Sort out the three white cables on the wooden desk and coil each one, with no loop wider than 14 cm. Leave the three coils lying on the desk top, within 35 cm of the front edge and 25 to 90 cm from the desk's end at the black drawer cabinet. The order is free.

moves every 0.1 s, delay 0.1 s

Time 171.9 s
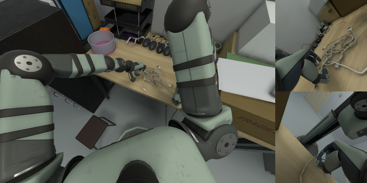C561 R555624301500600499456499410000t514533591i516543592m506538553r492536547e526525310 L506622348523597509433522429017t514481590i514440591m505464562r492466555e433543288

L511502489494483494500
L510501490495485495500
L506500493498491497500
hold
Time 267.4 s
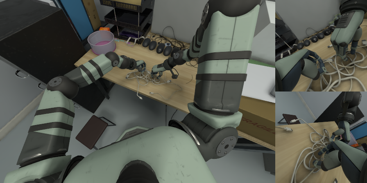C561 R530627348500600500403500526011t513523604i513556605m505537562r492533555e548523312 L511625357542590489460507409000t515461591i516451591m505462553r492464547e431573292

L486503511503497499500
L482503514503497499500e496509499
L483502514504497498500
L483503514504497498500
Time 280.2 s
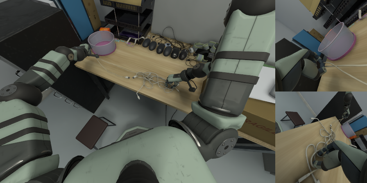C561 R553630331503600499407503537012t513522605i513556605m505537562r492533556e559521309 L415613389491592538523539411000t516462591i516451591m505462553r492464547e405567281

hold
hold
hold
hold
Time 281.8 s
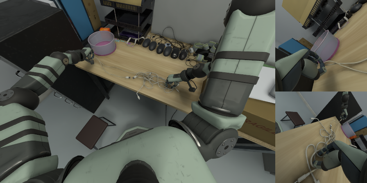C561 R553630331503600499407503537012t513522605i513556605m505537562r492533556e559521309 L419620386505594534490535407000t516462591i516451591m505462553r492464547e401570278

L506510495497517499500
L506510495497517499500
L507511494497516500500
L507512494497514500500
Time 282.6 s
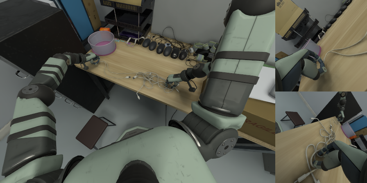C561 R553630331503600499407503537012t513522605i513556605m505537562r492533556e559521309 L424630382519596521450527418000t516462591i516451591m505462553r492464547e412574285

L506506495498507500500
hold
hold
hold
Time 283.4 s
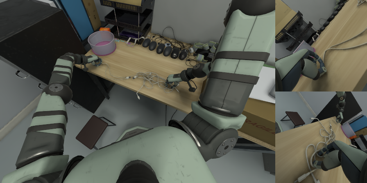C561 R553630331503600499407503537012t513522605i513556605m505537562r492533556e559521309 L426634381521597515442524422000t516461590i516451591m505462553r492464547e422580289

L500498496
hold
hold
hold
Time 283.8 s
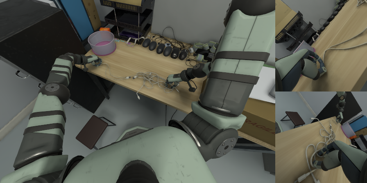C561 R553630331503600499407503537012t513522605i513556605m505537562r492533556e559521309 L426633381521597515442524422000t516461590i516451591m505462553r492464547e420579289

Lt501491493i501509494m500500501
Lt499502498i499500498m500501504r500501504
Lt498516501i498490500m500501507r500500506
Lt499521501i498486501m500500506r500502508
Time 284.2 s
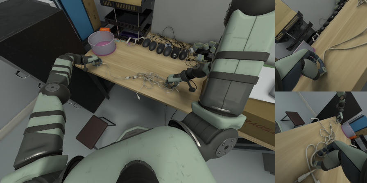C561 R553630331503600499407503537012t513522605i513556605m505537562r492533556e559521309 L426633381521597515442524422000t515462589i515451590m505463555r492465549e420579289

Lt499519502i498486502m500500505
Lt499512501i499493500m500500504
Lt500505500i500498500
Lt500504499
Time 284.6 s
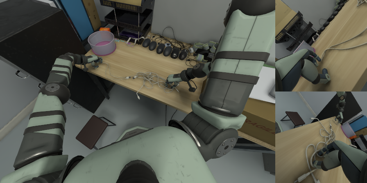C561 R553630331503600499407503537012t513522605i513556605m505537562r492533556e559521309 L426633381521597515442524422019t514482591i514437591m505463562r492466555e420578289

Lt500503499
hold
hold
hold
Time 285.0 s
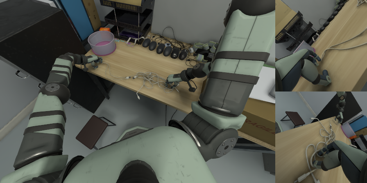C561 R553630331503600499407503537012t513522605i513556605m505537562r492533556e559521309 L426633381521597515442524422022t514485590i514437592m505463562r492466555e420578289

hold
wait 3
L502495496
L505486495
L508479495t500500501
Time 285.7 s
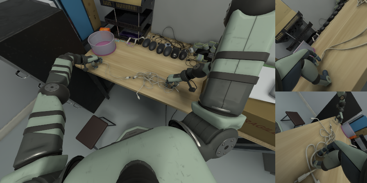C561 R553630331503600498407503537012t513522605i513556605m505537562r492533556e559521309 L427632380521597515442524422022t513485590i514437592m505463562r492466555e417575287

L509477495
L507482495t500499500
L503490497
hold
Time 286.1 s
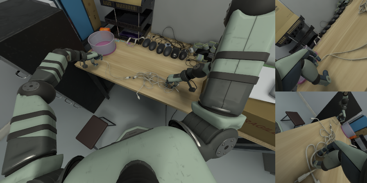C561 R553630331503600499407503537012t513522605i513556605m505537562r492533556e559521309 L430624379520597515442524422022t513484591i514437592m505463562r492466555e412570285

hold
hold
hold
hold
L500500498
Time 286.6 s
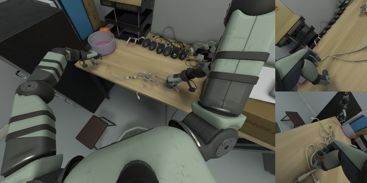C561 R553630331503600499407503537012t513522605i513556605m505537562r492533556e559521309 L430624379521597515442524422021t514484590i514437592m505463562r492466555e413570285

hold
hold
hold
L494500499499496501500t499503500i499496500
L488501501499492503500t498507501i499493500
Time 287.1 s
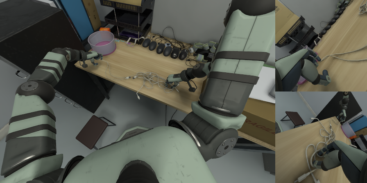C561 R553630331503600499407503537012t513522605i513556605m505537562r492533556e559521309 L430624379520597515442524422021t514484590i514437592m505463562r492466555e412570285

L485502501499491503500t499510504i499490504
L486502501498491503500t500511508i500489508
L486502501498491503500t500509508i500494508e506504503
L487501502499491503500t500505505i500495505
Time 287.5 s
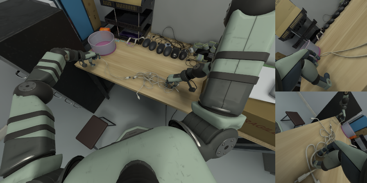C561 R553630331503600499407503537012t513522605i513556605m505537562r492533556e559521309 L423625381514598515452519414038t512495596i513425597m505463562r492466555e412570285

L486502501499491503500
L485501501499490503500t500501501
L485502501498490503500
L487502501498491503500
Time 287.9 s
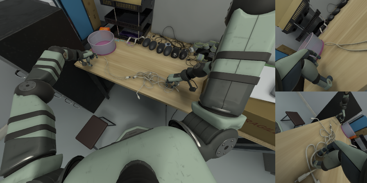C561 R553629331503600499407503537012t513522605i513556605m505537562r492533556e559520309 L417626382508599514464516408043t512498600i513422601m505463562r492466555e413569286

L493501500
hold
L500499498
L500499498
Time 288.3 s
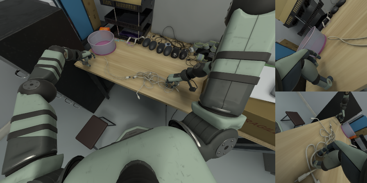C561 R553629331503600499407503537012t513522605i513556605m505537562r492533556e559520309 L414626383505599513469514406044t512499600i513422601m505463562r492466555e414569286

hold
hold
L504490491
L509480485
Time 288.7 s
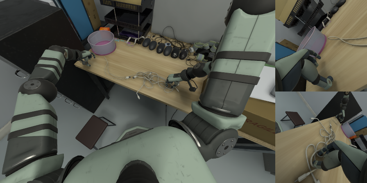C561 R553629331503600499407503537012t513522605i513556605m505537562r492533556e559520309 L414626383505599513469514406044t512499600i513422601m505463562r492466555e412568285

R500499498 L517477481501502500500
L526483482501506499500
L534488484502508499500
L540493484502509499500
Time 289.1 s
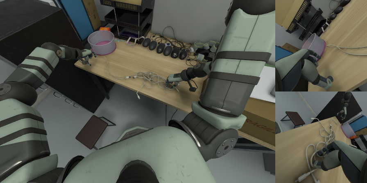C561 R553629331503600499407503537012t513522605i513556605m505537562r492533556e559520309 L421619377505599514466515407044t512499600i513422601m505463562r492466555e404564280

L540498483501506499500
L540501482501504499500
L539505480
L538508479e498508499
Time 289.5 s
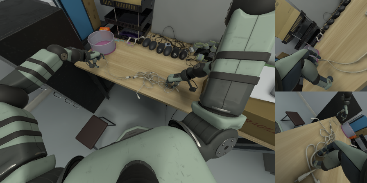C561 R553629331503600499407503537012t513522605i513556605m505537562r492533556e559520309 L440618369508598516457518412044t512499600i513422601m505463562r492466555e399563276

L537509480e501509502
L538509480
L537509480
L534510480
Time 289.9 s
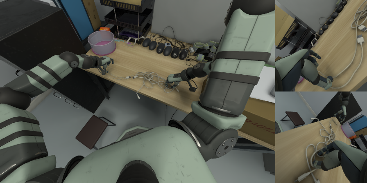C561 R553629331503600499407503537012t513522605i513556605m505537562r492533556e559520309 L456622360508598516457518412044t512499600i513422601m505463562r492466555e400566277

L521506487
hold
hold
L499499499
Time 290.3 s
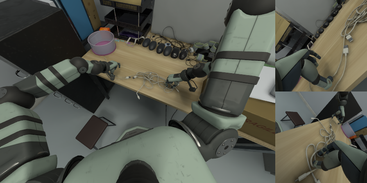C561 R553629331503600499407503537012t513522605i513556605m505537562r492533556e559520309 L464624356508598516457518412044t512499600i513422601m505463562r492466555e401567278

hold
hold
L500499500
hold
hold
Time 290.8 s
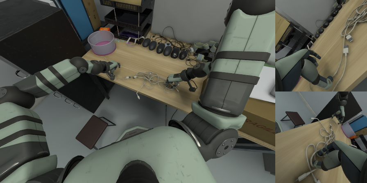C561 R553629331503600499407503537012t513522605i513556605m505537562r492533556e559520309 L464624357508598516457518412044t512499600i513422601m505463562r492466555e401567278

L499499499
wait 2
L502506501
L504512503
L503514502
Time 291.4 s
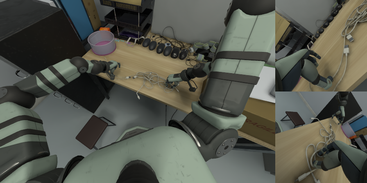C561 R553629331503600499407503537012t513522605i513556605m505537562r492533556e559520309 L464626357508598516457518412044t512499600i513422601m505463562r492466555e402568279

L502510502
L506505507
L511501515500500500500e517506512
L514499521
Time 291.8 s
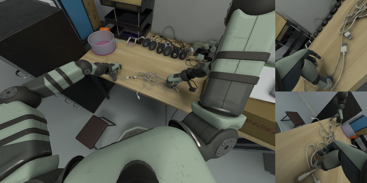C561 R553629331503600499407503537012t513522605i513556605m505537562r492533556e559520309 L466630359508598516457518412044t512499600i513422601m505463562r492466555e404570280

L515499524
L515499525
L515499526
L515499526
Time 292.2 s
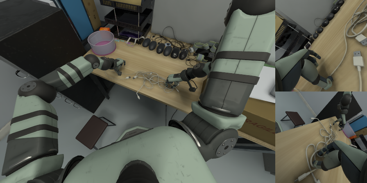C561 R553629331503600499407503537012t513522605i513556605m505537562r492533556e559520309 L473630371508599515457517411044t512499600i513422601m505463562r492466555e419571288

L514499524
L509499514
L503499504
hold
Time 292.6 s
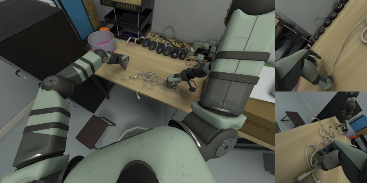C561 R553629331503600498407503537012t513522605i513556605m505537562r492533556e558520309 L478630380508599515457517412044t512499600i513422601m505463562r492466555e428571292

hold
hold
hold
hold
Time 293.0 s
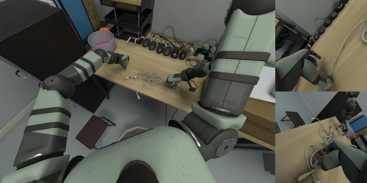C561 R553629331503600499407503537012t513522605i513556605m505537562r492533556e559520309 L478630380508598516457518412044t512499600i513422601m505463562r492466555e428571292

hold
L501491497t500496496i500504496
L503484496t500493492i500507492
L507485495499498501500t500490491i500510491
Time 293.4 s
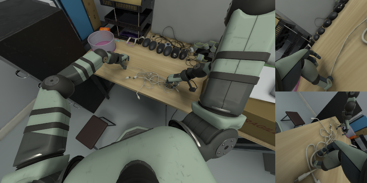C561 R553629331503600498407503537012t513522605i513556605m505537562r492533556e559520309 L478628379508598516457518412041t512497598i513425599m505463562r492466555e428569291

L511491494497496501500t501489494i501510495
L514497494496496501500t501490497i501510498
L515499495497496501500t501490499i501510500
L515501495497496502500t502490500i501505500
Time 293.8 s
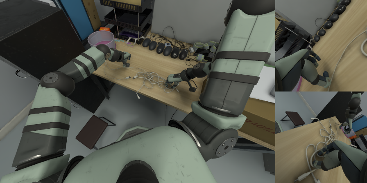C561 R553629331503600499407503537012t513522605i513556605m505537562r492533556e559520309 L483625378506599512461513409022t513485591i513437592m505463562r492466555e433567293

L514501494497496502500t501493500i501505500
L513501493497496501500t500502500i500502499
L513501494497496501500t499499498i501509496m500500498r500500498
L512501494497496501500t500503500i500502500m499500500r500500501
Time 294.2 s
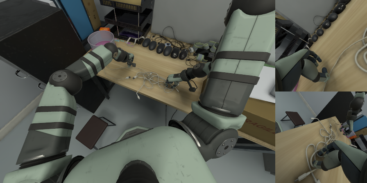C561 R553629331503600499407503537012t513522605i513556605m505537562r492533556e559520309 L489626375503600508466508406013t514479591i514443591m505463562r492466555e440566294

L511502494497497501500t500498500m499500500r500500501
L510502495498497501500t501498500i500501501m500500501r500500501
L510503494498497501500t501491497i501508497m500500498r500500498
L509502494498497500500t501498500i500499500m501500500r500500499
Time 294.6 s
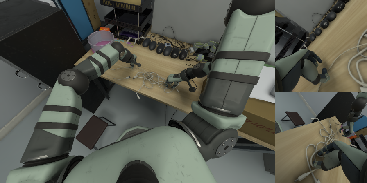C561 R553629331503600499407503537012t513522605i513556605m505537562r492533556e559520309 L494627374501600504471504404010t514477590i515446591m505463562r492466556e446566294

L509503494498497500500t500500501m500500501
L509503495498497501500r500500501
L509502495498498501500
L506501496
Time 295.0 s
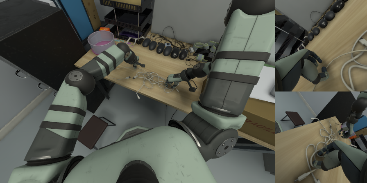C561 R553629331503600499407503537012t513522605i513556605m505537562r492533556e559520309 L498628372500600501475501403009t515476591i515445591m505464562r492466555e452566294

hold
L499499498
hold
L499500498
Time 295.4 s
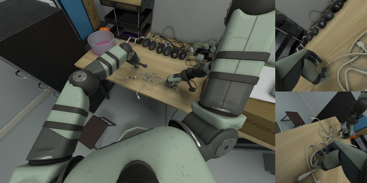C561 R553629331503600499407503537012t513522605i513556605m505537562r492533556e558520309 L499629371500600500475500403010t514476591i515445591m505464563r492466555e452566294

L500504498e500509499
L500509499501501500500e500512500
L500512499501502500500e499510501
Re499501501 L500511499501503499500e498507500
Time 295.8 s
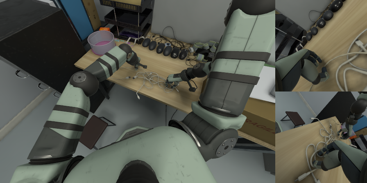C561 R553629331503600499407503537012t513522605i513556605m505537562r492533556e559520309 L499631372500600501474501403010t514476591i515445591m505464563r492466555e452570294

L499507499
L499502498
hold
hold
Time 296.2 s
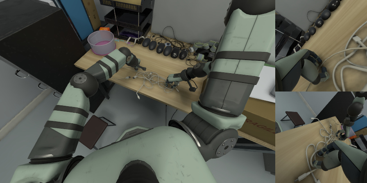C561 R553629331503600499407503537012t513522605i513556605m505537562r492533556e558520309 L499634371501600501472501404010t514476591i515445591m505464563r492466555e451570294

Lt500498500i500501500
Lt500495500i500505500
hold
Li500505500
Li501505500
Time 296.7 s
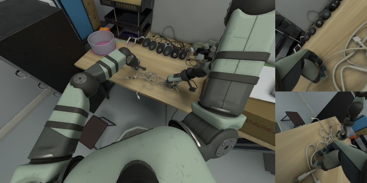C561 R553629331503600499407503537012t513522605i513556605m505537562r492533556e558520309 L499634371501600501472501404003t514472591i515449592m505464563r492466555e451570294

Li501505500
Lt500499500i501505500
Lt500497500i500505500
Lt500496500i500505500
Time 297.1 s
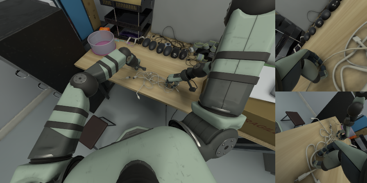C561 R553629331503600499407503537012t513522605i513556605m505537562r492533556e558520309 L499634371501600501472501404000t515470591i516454592m505464563r492466555e451570294

Lt500496500
Lt500495500i501505499
Lt500495499i501505498
Lt501497498i501503498
Lt501492495i502508495m500500498r500500498
Lt501488492i502512492m500500497
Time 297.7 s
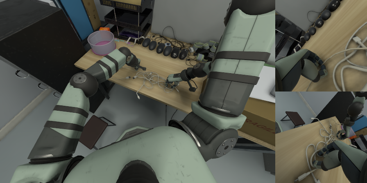C561 R553629331503600499407503537012t513522605i513556605m505537562r492533556e558520309 L499633372501600501472502404000t515469592i516456593m505464563r492466555e451570294

Lt502487492i503512492r500500497
Lm500500497
L499497499m500500497r500500498
L498493499r500500498
